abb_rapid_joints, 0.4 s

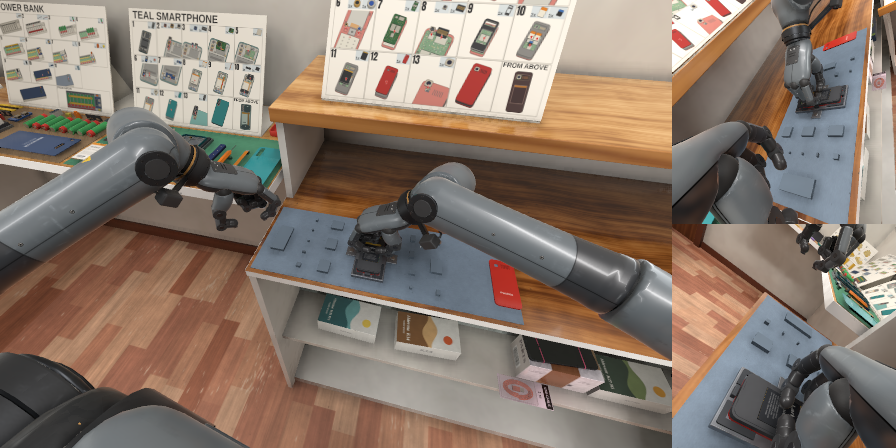R joints 68 31 -67 94 87 -56 -22, 525 117 15, 1 0 -100, -1 100 0, 0, tips 18 33 104, 25 55 105, 6 44 69, -13 40 61. L joints -22 71 29 136 86 -70 -6, 429 339 109, 0 1 -100, -81 59 0, 25, tips 17 -18 108, 27 -75 109, 6 -44 75, -13 -40 67. Torso joints 531. Base. Camera 122 31 506, 65 27 -71, 39 -92 0
T_ROB_R: MoveAbsJ [68.1,30.9,-67.4,93.6,86.5,-55.7,-21.5], vmax, fine, tool0;
T_ROB_R: g_MoveTo 0.0;
T_ROB_R: Set_thumb [18.1,33.3,103.7];
T_ROB_R: Set_index [24.8,55.3,104.6];
T_ROB_R: Set_middle [5.6,43.9,69.4];
T_ROB_R: Set_ring [-13.2,40.0,61.2];
T_ROB_L: MoveAbsJ [-21.9,70.7,28.7,135.5,86.4,-70.0,-6.1], vmax, fine, tool0;
T_ROB_L: g_MoveTo 24.6;
T_ROB_L: Set_thumb [17.0,-18.1,107.7];
T_ROB_L: Set_index [26.5,-74.6,109.3];
T_ROB_L: Set_middle [5.6,-43.7,74.8];
T_ROB_L: Set_ring [-13.1,-40.1,66.7];
Set_torso [530.6];
Set_base [0.0,0.0,0.0];

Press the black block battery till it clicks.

T_ROB_R: MoveAbsJ [67.8,30.4,-67.9,92.9,86.4,-55.5,-21.9], vmax, fine, tool0;
T_ROB_R: g_MoveTo 5.7;
T_ROB_R: Set_thumb [17.1,30.5,107.7];
T_ROB_R: Set_index [24.8,61.5,108.6];
T_ROB_R: Set_middle [5.6,43.9,67.3];
T_ROB_R: Set_ring [-13.3,41.3,61.1];
T_ROB_L: MoveAbsJ [-21.6,71.0,28.3,135.1,86.6,-70.0,-6.1], vmax, fine, tool0;
T_ROB_L: Set_thumb [17.0,-18.0,107.6];
T_ROB_L: Set_index [26.2,-74.7,109.3];
T_ROB_L: Set_middle [5.6,-43.8,74.4];
T_ROB_L: Set_ring [-13.3,-40.0,66.2];
Set_torso [529.8];
